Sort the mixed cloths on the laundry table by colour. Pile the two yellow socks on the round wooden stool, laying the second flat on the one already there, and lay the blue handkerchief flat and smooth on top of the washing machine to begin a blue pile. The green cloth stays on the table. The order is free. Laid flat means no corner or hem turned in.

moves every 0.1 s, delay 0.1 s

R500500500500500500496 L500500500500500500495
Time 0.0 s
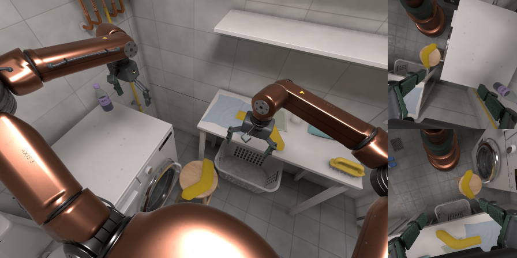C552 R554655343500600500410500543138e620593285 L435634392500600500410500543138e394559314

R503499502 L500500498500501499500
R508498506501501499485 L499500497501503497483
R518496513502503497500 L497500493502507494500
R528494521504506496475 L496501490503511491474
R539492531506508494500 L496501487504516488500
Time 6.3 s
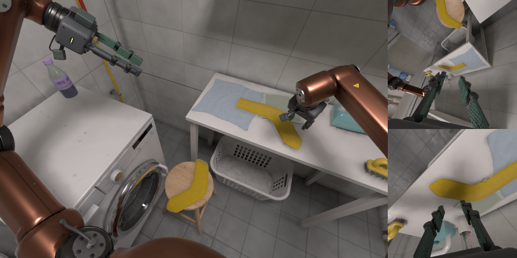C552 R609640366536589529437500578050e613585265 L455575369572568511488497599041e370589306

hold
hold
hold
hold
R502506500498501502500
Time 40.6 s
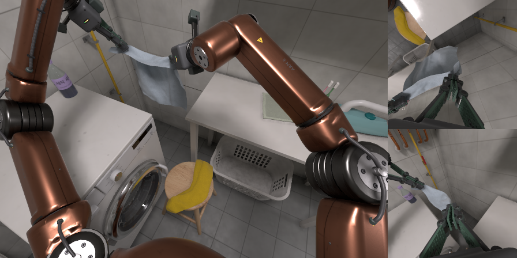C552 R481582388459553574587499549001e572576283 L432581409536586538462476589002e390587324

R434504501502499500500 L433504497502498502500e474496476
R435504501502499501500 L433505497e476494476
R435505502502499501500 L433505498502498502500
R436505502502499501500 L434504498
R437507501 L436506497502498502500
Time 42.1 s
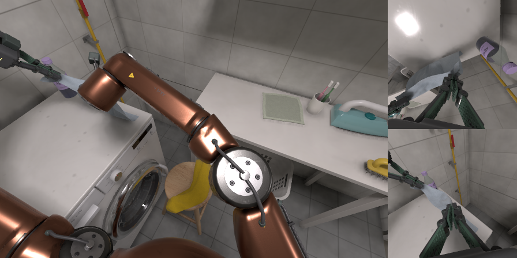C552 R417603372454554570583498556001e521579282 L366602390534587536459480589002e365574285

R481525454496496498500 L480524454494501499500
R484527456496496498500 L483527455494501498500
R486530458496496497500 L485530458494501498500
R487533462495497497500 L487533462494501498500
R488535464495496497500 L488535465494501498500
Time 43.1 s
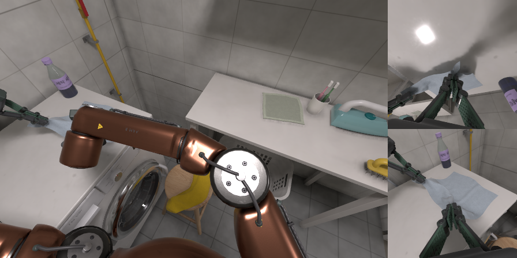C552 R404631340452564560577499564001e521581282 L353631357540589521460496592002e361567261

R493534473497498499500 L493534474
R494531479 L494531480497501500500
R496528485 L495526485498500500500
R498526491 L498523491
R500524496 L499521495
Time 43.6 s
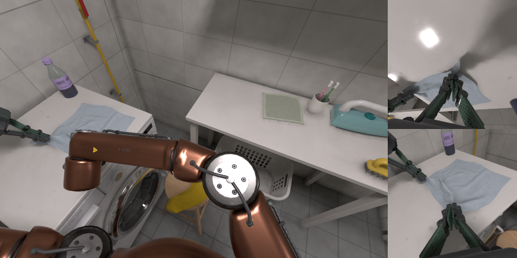C552 R401646330451566557576500565001e519584283 L350645348541590517461500592002e360568257

R501520498 L500518498
R500514499 L501513500
R501509499 L501507500
hold
hold
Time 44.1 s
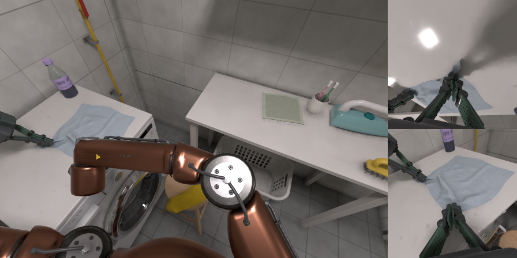C552 R401651330450565557576500565001e518587284 L350650348541590518460500592002e359569258

R502506494 L496503497
R503504489499500498540 L492503494500500500540
R504504485499500498540 L489502491500500500540
R504504484499500498540 L488502490499500500540
R504504485499500498540 L488503490499500500539
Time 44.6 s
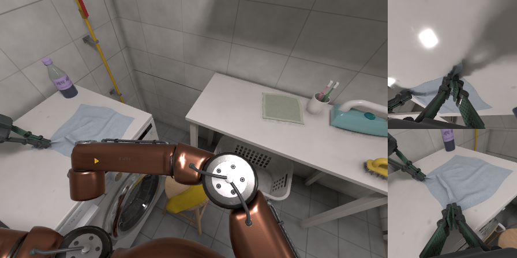C552 R402651327451566557576500565001e519586283 L348650345541589518460499592008e359569257

R505504486499500499540 L489503492
R504504490499500499540 L491504494
R503503494499500499540 L494503497
R501496498 L497496499
R502487499499500498533 L498487500499500501506
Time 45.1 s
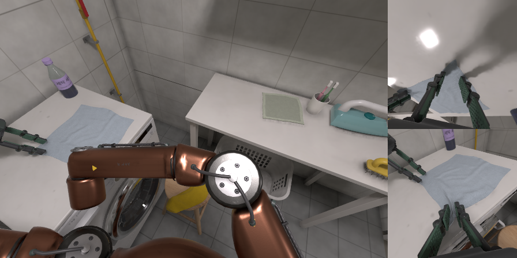C552 R403650323451565557576501565021e520584283 L345650343542589518460500592044e359569256

R509473500e509483498 L499470500
R519459500500500499528e521477499 L500456499500500500515
R536455501e538472501 L501449499
R548459501500499500522e551475503 L501450499500500500521
R556462503 L501451501
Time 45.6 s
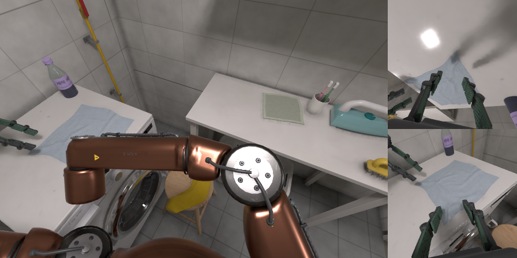C552 R411637322452567557576499565066e526577283 L344635343541590517460500592065e360567254

R558464502499500500515 L501451499500501500517
R557465502 L501453499
R552469502500500500512 L500458499500500500512
R541476502 L500468500
R530483501 L501478500
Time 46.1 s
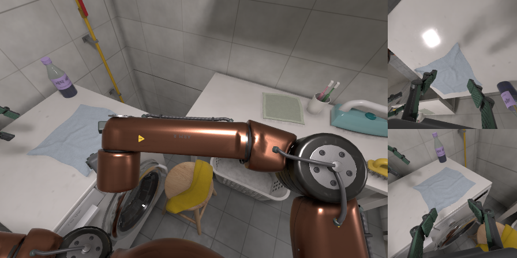C552 R434621323451566557576500566090e551568282 L344614342541590517460500592090e362565254

R516490500 L501488500
hold
hold
hold
hold
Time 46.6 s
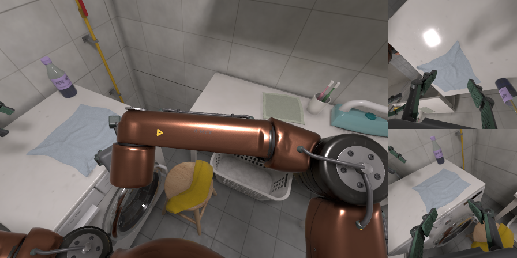C552 R440618323451566557575500566090e559567281 L344610342541590517460501592090e362564255

hold
hold
hold
hold
hold
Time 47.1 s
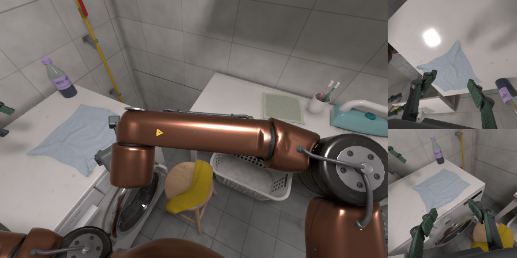C552 R440618323451566557576500566090e559567281 L344610342541590517460501592090e362564255

done
